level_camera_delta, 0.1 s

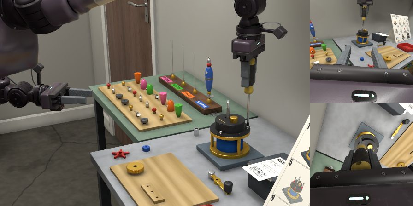R 238 462 1332, 0 100 0, -53 0 -85, 33. L -227 533 1443, 98 -1 -20, -20 0 -98, 49. Base. Camera 693, -1 36 93, 100 4 0

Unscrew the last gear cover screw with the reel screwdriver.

R499504499500443501467 L500500500500500500500 B500500500
